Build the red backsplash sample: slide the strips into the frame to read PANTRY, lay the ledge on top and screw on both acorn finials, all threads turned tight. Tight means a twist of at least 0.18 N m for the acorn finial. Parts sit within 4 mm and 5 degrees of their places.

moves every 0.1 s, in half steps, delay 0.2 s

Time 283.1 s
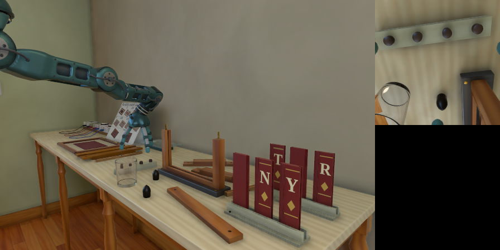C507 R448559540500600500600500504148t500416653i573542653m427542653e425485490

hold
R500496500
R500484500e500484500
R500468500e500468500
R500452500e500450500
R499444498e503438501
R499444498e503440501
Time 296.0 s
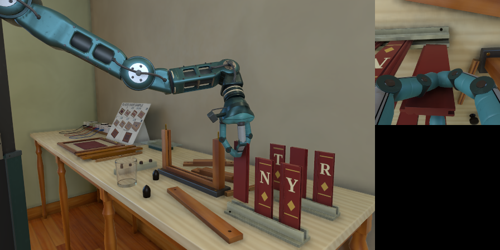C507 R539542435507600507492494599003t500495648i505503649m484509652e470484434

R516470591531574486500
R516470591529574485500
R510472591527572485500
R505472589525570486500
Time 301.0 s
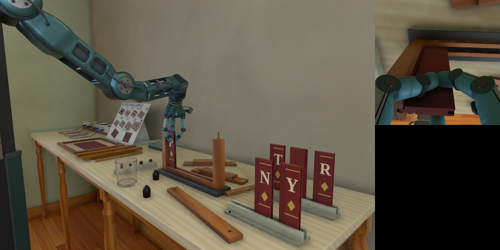C507 R487548527494600498520500402005t500493648i506503649m484509652e447492465

Rt500489502i508505502m496503501
Rt500497500i502501500
R498498501t500502499
R498488501m501500500
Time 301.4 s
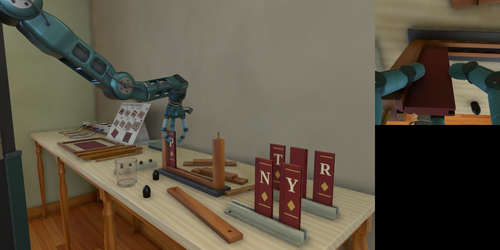C507 R487548527494600498520500402038t500471653i523513653m478513652e447492465

R498474501i501500500m499500500
R500448500
R505426496499496498500t500501500
R526426481493474485500
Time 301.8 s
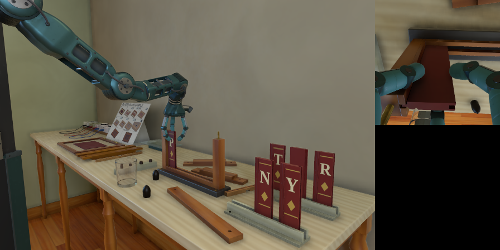C507 R487546528494600498520500402035t500474652i522513652m478513652e447492465

R552442465485452473500
R570462455481436466500t500499500
R577476451479430467500t500499500
R578488448478426469500
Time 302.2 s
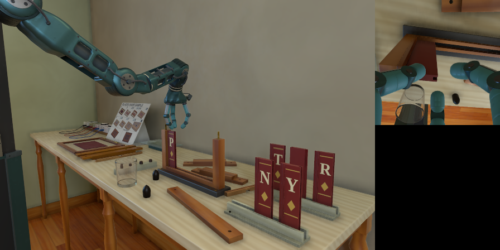C507 R492533524505600494536492407036t500474652i523513653m477513652e449488467

R580492448478426469500
R579492446476428472500
R581492445477428474500
R581492445476428478500
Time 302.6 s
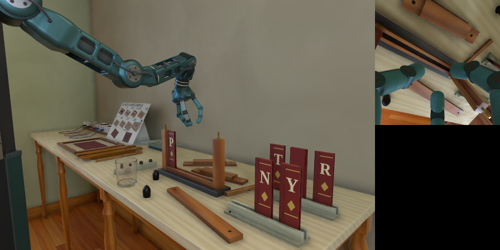C507 R509529513532594489572468438037t500474652i523513653m477513652e454482466

R579494446475430481500
R577492444476432482500
R572492442475432487500
R564492438474432489500
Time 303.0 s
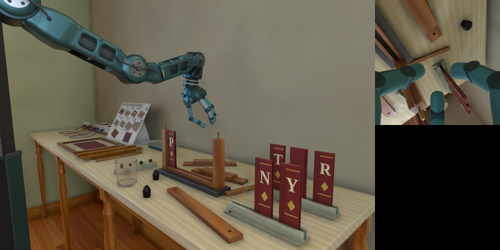C507 R526527502551586495585449486037t500473652i523513653m477513652e459479463

R559490433473432494500
R547494429472434498500
R537496423472434505500
R522508416469436510500
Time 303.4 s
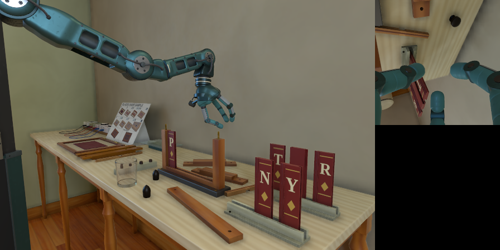C507 R540526489557582506576445535037t500473652i523513653m477513652e464477458

R511514408467438515500
R497522403467438521500
R489524397466440525500
R479528393465440528500
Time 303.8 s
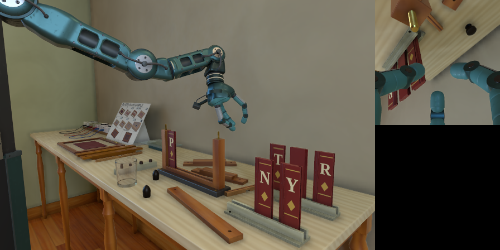C507 R545527472547587513553460575037t500473652i523513653m477513652e468478450

R475528393463442528500
R475524401467448527500
R478520417472456525500
R483514440479468519500
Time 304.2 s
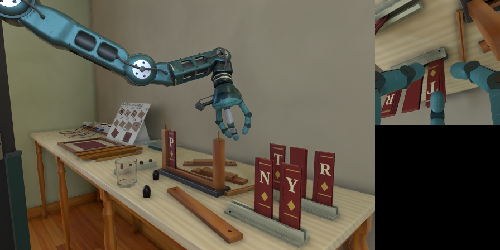C507 R541532450525597506520489597037t500473652i523513653m477513652e468483442

R489508464487480512500
R495504483494490506500
R498502494
hold
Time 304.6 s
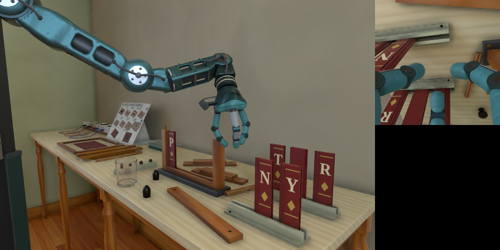C507 R537535436510599495496505600037t500473652i523513653m477513652e467487438

hold
B503500501
B513500504
B527500509
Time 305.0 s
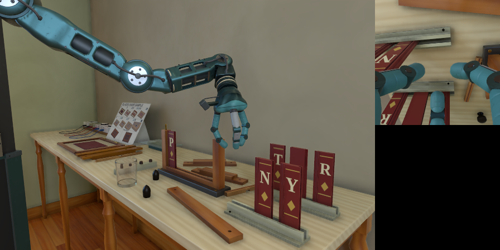C507 R537536436510599495495506600037t500473652i523513653m477513652e467487438

B542500512
B553501514
B561501518
B564501519
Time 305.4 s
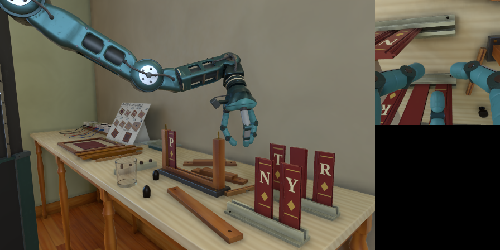C507 R547535438510599495492506600037t500473652i523513653m477513652e476487438

B565501519
B561501519
B553501517
B542500513
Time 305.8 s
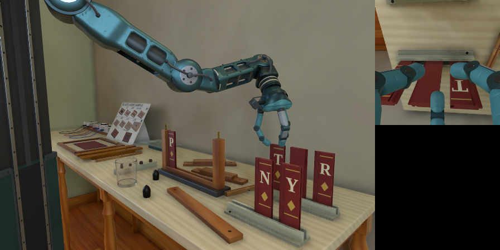C507 R573536442510599496487506599037t500473652i523513653m477513652e500487438

B530500509
R494496500499500498500 B515500505
hold
hold
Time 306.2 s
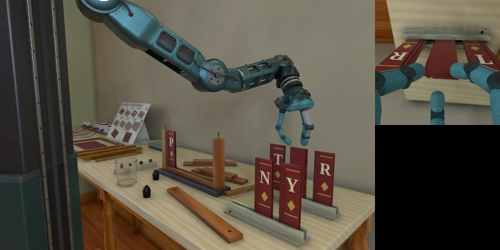C507 R589536445510599496483506598037t500473652i523513653m477513652e518487439

hold
hold
hold
hold
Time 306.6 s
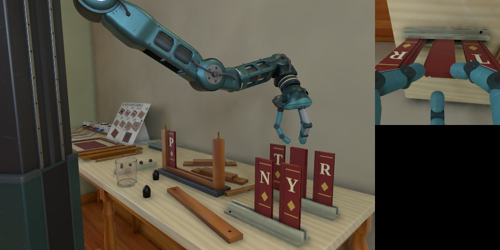C507 R587535446511599496483506598037t500473652i523513653m477513652e519487440

hold
hold
R492506502
R492520502
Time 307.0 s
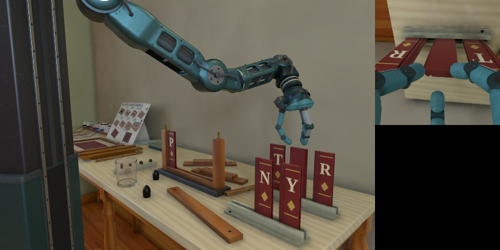C507 R588536446510599496483506598037t500473652i523513653m477513652e519487440

R496542501498500501500
R501556502
R501562502
R498556501
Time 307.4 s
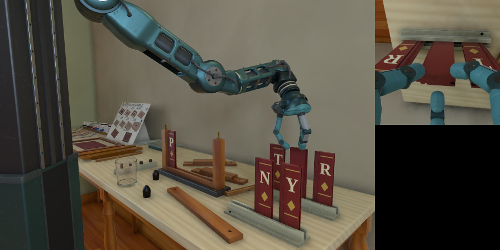C507 R587543446510599495483507598037t500473652i523513653m477513652e518488440

R497542499
R497528499t500502500i497499500m502499500
R500514500t500504500i496497500m504498500
Rt500504500m504498500
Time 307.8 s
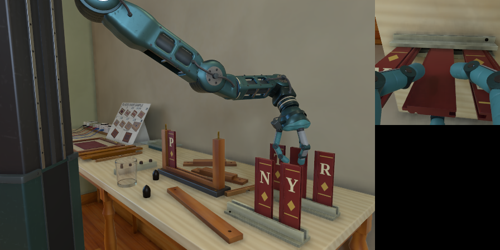C507 R587552446510599495483507598037t500474652i523513653m477513652e518488440

Rt500504500i495497500m504497500
Rt500504500i495497500m504497500
Rt500504500i495497500m504497500
Rt500504500i495497500m505497500
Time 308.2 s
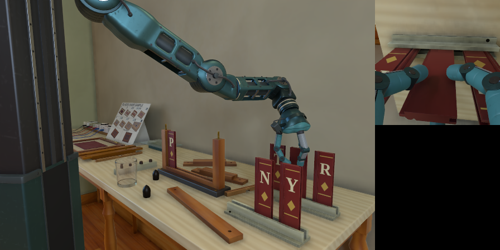C507 R587553446510599495483507598026t500479652i518510653m481511653e518487440

Rt500504500i495497500m505497500
Rt500504501i495497500m502499500
Rt500505500i500500499m500500499
Rt500506500
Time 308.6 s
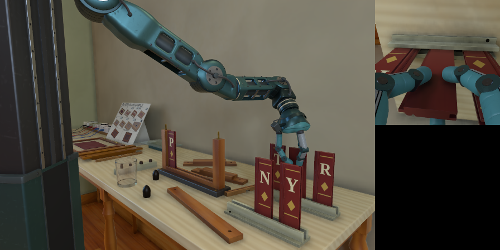C507 R587553446511599495483507598016t500483652i513508653m485509653e518487440

Rt500506499
Rt500501499i498499499m503498499
Rt500511493i483490491m518489490
Rt500522485i470483478m532482477
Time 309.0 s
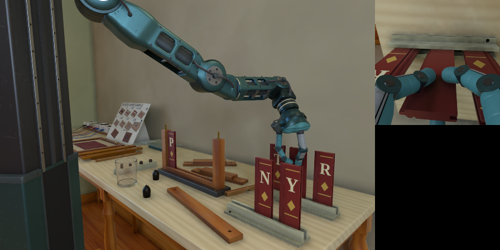C507 R587553446510599495483507598014t500488653i513508652m483510653e518487440

Rt500529479i466480469m539478466
R502498499t500525482m539478467
R502488499i470483472
R502472499
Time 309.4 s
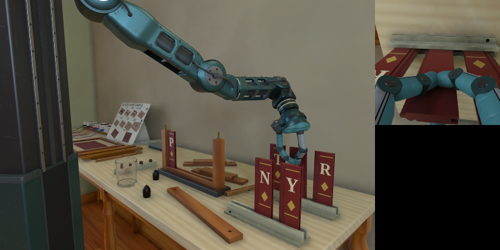C507 R587553446510599495483507598004t500494649i506503649m484509652e518487440

R503452503503500497500
R509436510506504494500
R522432531521514481500
R533438552536528468500
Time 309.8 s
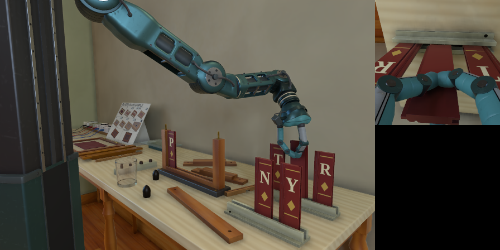C507 R588546447512599496483506598004t500494649i506503649m484509653e518488440

R520462571543544463500
R500480580544556465500
R480498582541562470500
R468506579540564475500
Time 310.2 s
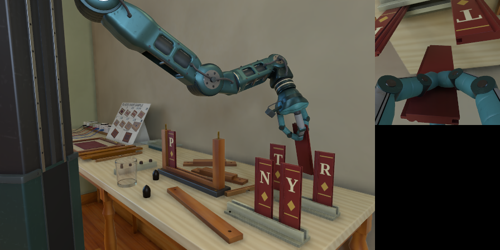C507 R593535459534593514506483598004t500494649i506503649m484509653e516490440

R460514573539562477500
R456516566538560480500
R452518561537560484500
R447518559538560488500
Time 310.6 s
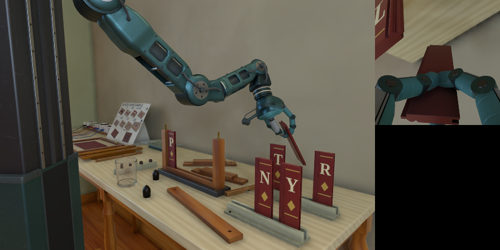C507 R587537475558580517540454579004t500494649i506503649m484509653e508497444

R440518555539560492500
R432514551539562496500
R426510546536562501500
R421508544536562508500
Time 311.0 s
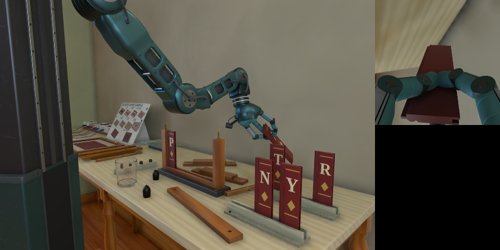C507 R576540487570571509562433542004t500494649i506503649m484509653e498503448

R416506541536562514500
R414502540535564518500
R407498538532564523500
R403494537532564528500
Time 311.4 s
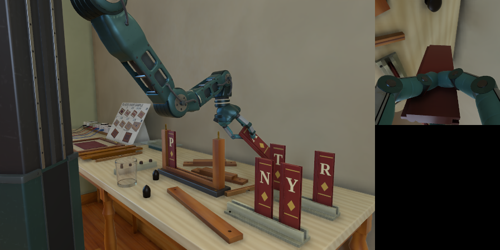C507 R559542496567574497574433494004t500494649i506503649m484509653e491506451

R398492534531564532500
R395492533532564536500
R393490532532564540500
R388492531530564543500
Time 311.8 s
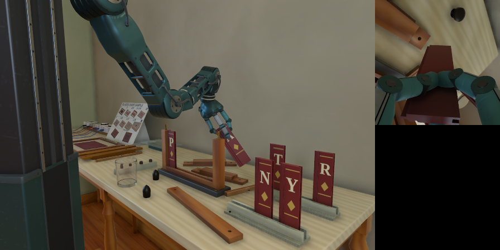C507 R538541504547587488571454447004t500494649i506503649m484509653e486507453

R386496531527566546500
R388500529525564547500
R399506525522558543500
R412514519516548537500
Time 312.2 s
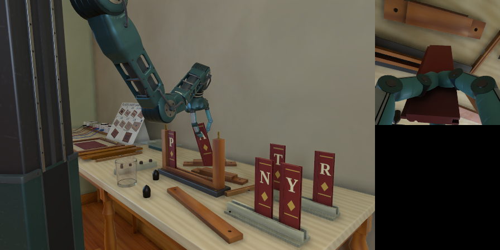C507 R514540511514599494547488413004t500494649i506503649m484509653e481510451

R437516513510534526500
R463512508507520517500
R485506505
R496502501
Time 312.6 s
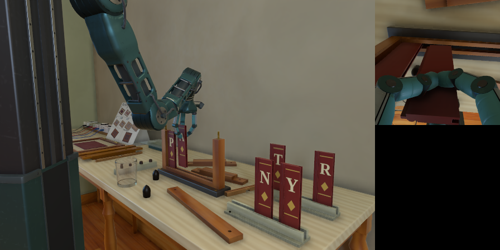C507 R498542515491600504520505402004t500494649i506503649m484509653e475515446

R500500500
hold
R501502497
R506506494501500504500
R513514489504498507500
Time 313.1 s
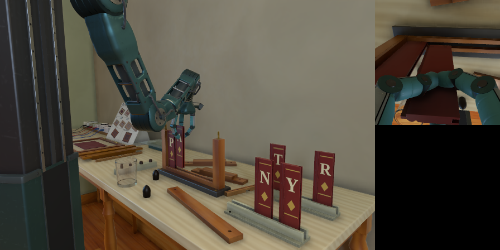C507 R496543515489599505518507402004t500494649i506503649m484509653e474516445

R513522488507498508500
R511528488509498510500
R503526495509498508500
R498518501506500505500
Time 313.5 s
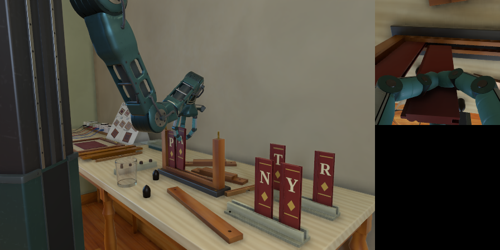C507 R498545514485599508518510402004t500494649i506503649m484509653e475517443

R494510506503500503500
R493504511
R492500513497500499500
R490500516494500494500
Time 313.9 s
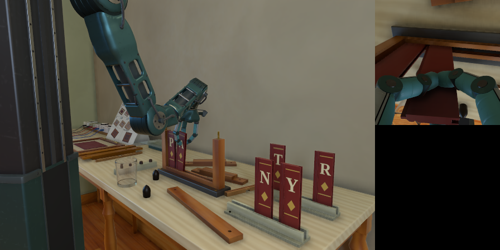C507 R498549514481598512518515403004t500494649i506503649m484509653e475518440

R486502517489500491500
R485502517486500490500
R484502516488500489500
R487502512491500490500
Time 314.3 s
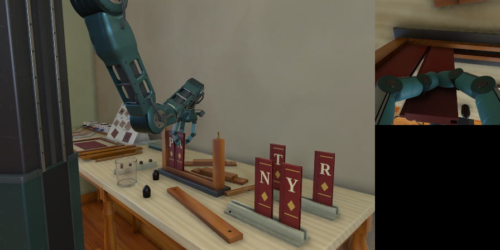C507 R496550517485599508519511402004t500494649i506503649m484509653e474517443

R492502507494500494500
hold
R494500506
hold
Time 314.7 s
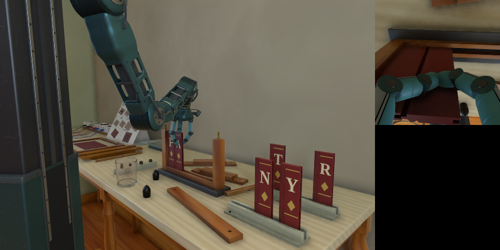C507 R495550518492600500519502402004t500495649i506503649m484509652e473516447

R495500506
R500500500
R505500494
R507494489
